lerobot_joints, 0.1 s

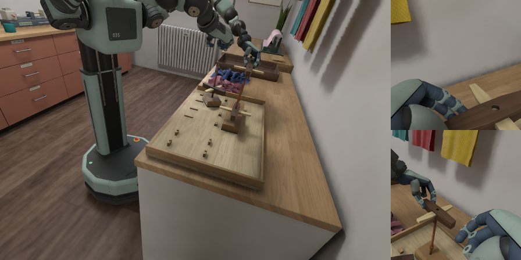R joints 123 7 41 60 -14 -46 -5, 586 73 1111, -37 47 -80, 75 66 4, 18, tips 14 18 91, 14 61 92, 5 36 62, -8 34 55. L joints 141 35 2 92 -9 -7 10, 632 301 1024, 25 -60 -76, -92 -40 1, 17, tips 12 -24 104, 20 -54 106, 3 -53 105, -8 -36 47. Torso joints 710. Base. Camera 968 -562 1255, -46 69 -57, 77 62 12
{"right_j1.pos": 122.7, "right_j2.pos": 7.1, "right_j3.pos": 40.7, "right_j4.pos": 60.4, "right_j5.pos": -14.5, "right_j6.pos": -45.8, "right_j7.pos": -5.4, "right_grip.pos": 22, "right_thumb_x.pos": 13.7, "right_thumb_y.pos": 17.8, "right_thumb_z.pos": 90.6, "right_index_x.pos": 14.1, "right_index_y.pos": 60.7, "right_index_z.pos": 91.8, "right_middle_x.pos": 5.4, "right_middle_y.pos": 36.2, "right_middle_z.pos": 62.0, "right_ring_x.pos": -8.3, "right_ring_y.pos": 33.7, "right_ring_z.pos": 55.4, "left_j1.pos": 141.4, "left_j2.pos": 35.4, "left_j3.pos": 2.1, "left_j4.pos": 91.8, "left_j5.pos": -9.3, "left_j6.pos": -6.5, "left_j7.pos": 9.7, "left_grip.pos": 21, "left_thumb_x.pos": 11.6, "left_thumb_y.pos": -23.7, "left_thumb_z.pos": 104.4, "left_index_x.pos": 19.6, "left_index_y.pos": -53.8, "left_index_z.pos": 105.9, "left_middle_x.pos": 3.5, "left_middle_y.pos": -52.9, "left_middle_z.pos": 105.0, "left_ring_x.pos": -8.5, "left_ring_y.pos": -35.8, "left_ring_z.pos": 46.6, "t1.pos": 710.0, "forward.pos": 0.0, "left.pos": 0.0, "turn_left.pos": 0.0}

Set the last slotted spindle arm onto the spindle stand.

{"right_j1.pos": 122.7, "right_j2.pos": 7.1, "right_j3.pos": 40.7, "right_j4.pos": 60.6, "right_j5.pos": -14.5, "right_j6.pos": -45.8, "right_j7.pos": -5.5, "right_grip.pos": 23, "right_thumb_x.pos": 13.6, "right_thumb_y.pos": 17.3, "right_thumb_z.pos": 90.8, "right_index_x.pos": 14.1, "right_index_y.pos": 60.8, "right_index_z.pos": 91.8, "right_middle_x.pos": 5.4, "right_middle_y.pos": 36.2, "right_middle_z.pos": 61.9, "right_ring_x.pos": -8.3, "right_ring_y.pos": 33.6, "right_ring_z.pos": 55.2, "left_j1.pos": 140.8, "left_j2.pos": 35.7, "left_j3.pos": 2.1, "left_j4.pos": 92.0, "left_j5.pos": -9.6, "left_j6.pos": -5.8, "left_j7.pos": 9.4, "left_grip.pos": 3, "left_thumb_x.pos": 16.2, "left_thumb_y.pos": -52.8, "left_thumb_z.pos": 92.4, "left_index_x.pos": 17.6, "left_index_y.pos": -37.2, "left_index_z.pos": 99.7, "left_middle_x.pos": 4.0, "left_middle_y.pos": -39.3, "left_middle_z.pos": 98.3, "left_ring_x.pos": -8.4, "left_ring_y.pos": -35.3, "left_ring_z.pos": 46.9, "t1.pos": 710.1, "forward.pos": -0.1, "left.pos": 0.0, "turn_left.pos": 0.0}
